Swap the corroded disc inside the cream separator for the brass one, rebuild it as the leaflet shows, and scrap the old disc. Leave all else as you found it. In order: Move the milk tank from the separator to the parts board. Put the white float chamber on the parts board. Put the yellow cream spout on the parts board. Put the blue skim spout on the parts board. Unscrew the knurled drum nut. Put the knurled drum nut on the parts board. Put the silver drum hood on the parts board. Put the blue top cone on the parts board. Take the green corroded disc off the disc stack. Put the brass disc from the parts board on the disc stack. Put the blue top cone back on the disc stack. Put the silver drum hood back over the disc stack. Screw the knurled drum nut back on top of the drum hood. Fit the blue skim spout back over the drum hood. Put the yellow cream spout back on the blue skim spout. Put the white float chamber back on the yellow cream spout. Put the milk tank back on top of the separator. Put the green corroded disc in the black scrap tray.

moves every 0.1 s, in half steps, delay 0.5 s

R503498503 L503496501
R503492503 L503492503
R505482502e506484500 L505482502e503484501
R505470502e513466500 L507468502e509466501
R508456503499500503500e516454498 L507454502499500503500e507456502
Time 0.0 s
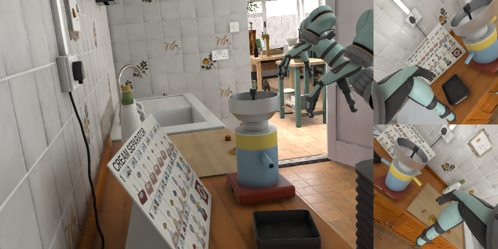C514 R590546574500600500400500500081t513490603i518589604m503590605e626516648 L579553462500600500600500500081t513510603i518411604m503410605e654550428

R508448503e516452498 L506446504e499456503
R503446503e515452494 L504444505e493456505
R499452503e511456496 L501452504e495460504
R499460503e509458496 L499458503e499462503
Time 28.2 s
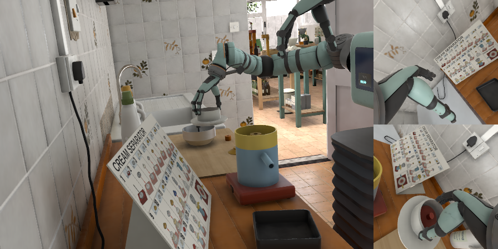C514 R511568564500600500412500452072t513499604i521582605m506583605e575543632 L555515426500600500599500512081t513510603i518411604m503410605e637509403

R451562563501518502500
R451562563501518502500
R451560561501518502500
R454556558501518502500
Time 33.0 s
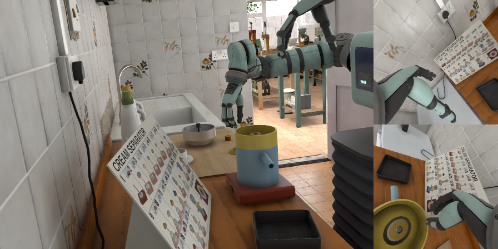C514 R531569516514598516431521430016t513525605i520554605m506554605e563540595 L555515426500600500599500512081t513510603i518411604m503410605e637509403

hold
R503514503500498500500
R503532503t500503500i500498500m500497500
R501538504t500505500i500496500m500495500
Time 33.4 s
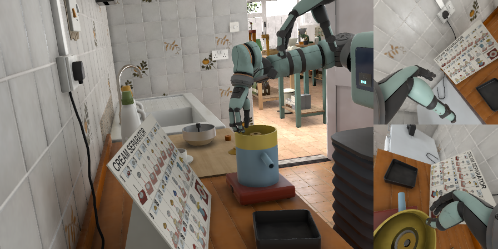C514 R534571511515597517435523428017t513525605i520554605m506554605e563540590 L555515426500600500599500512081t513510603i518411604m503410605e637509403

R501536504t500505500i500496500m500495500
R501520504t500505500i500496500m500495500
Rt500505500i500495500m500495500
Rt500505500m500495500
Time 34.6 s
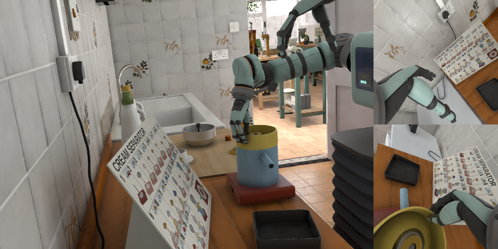C514 R534580511515597517435523427001t513531605i520545606m506545606e564546590 L555515426500600500599500512081t513510603i518411604m503410605e637509403

R503482503
R503464501
R501446502
R502438506500498500500t502512496i500497499
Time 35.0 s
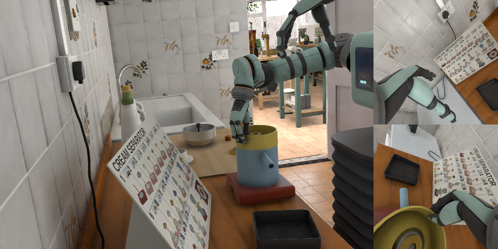C514 R534580511515597517435523427000t513534604i519545605m505545606e564546591 L555515426500600500599500512081t513510603i518411604m503410605e637509403

R501444515500496500500t501514495i499495499
R496458529500494500500i499495498
R491474548500488500500
R487488567502482499500e504514545
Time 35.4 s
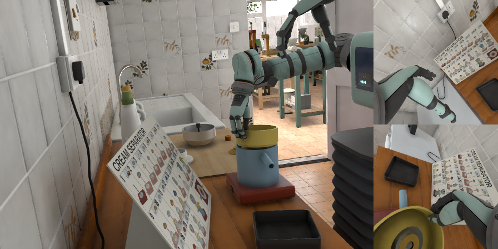C514 R534575511515597517435522427000t512533605i519545605m505545605e563544590 L555515426500600500599500512081t513510603i518411604m503410605e637509403

R482502584502478499500
R480510593502476499500
R479520598502476499500
R480528595502476499500
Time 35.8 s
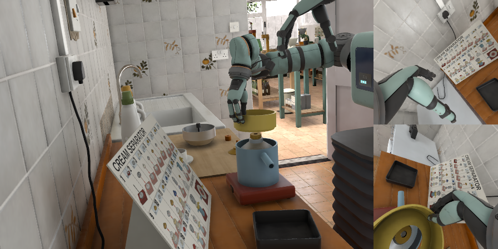C514 R533565515514598517438522425000t513534605i519545605m505545605e562537593 L555515426500600500599500512081t513510603i518411604m503410605e637509403

R481538591502476499500
R481546586502476499500
R481550586502476499500
R483550585503478501500e525538533
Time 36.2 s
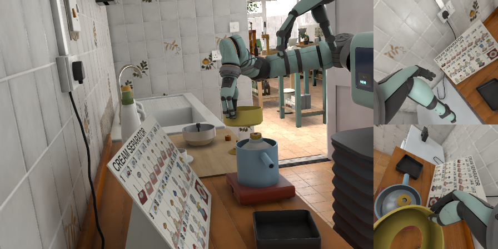C514 R529567534510597520452522415000t513534605i519545605m505545605e564541606 L555515426500600500599500512081t513510603i518411604m503410605e637509403

R483550585503478501500
R483550585503478501500
R481550586504478500500
R481550584504478500500
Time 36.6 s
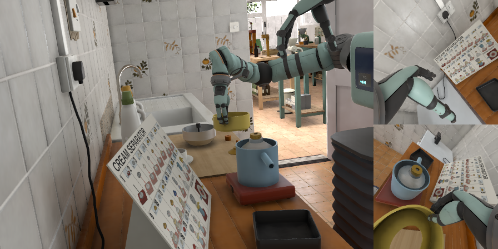C514 R524576553507597522468523408000t513533605i519545605m505545605e569548619 L555515426500600500599500512081t513510603i518411604m503410605e637509403

R482550584502476499500
R482550584502476499500
R484548581503478501500
R484544577503480501500
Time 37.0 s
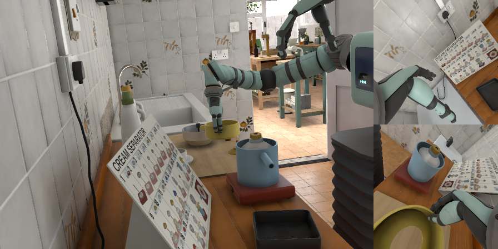C514 R519588572502597524484524404000t513533605i519545605m505545605e575556626 L555515426500600500599500512081t513510603i518411604m503410605e637509403

R487538563503484501500
R492532546503488501500
R495528527503492501500
R498524511
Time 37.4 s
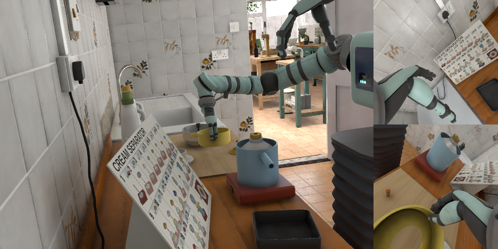C514 R515600590499597524501524403000t513533605i519545605m505545605e579559629 L555515426500600500599500512081t513510603i518411604m503410605e637509403

R501522502
R504520499
R504510499501500502500
hold
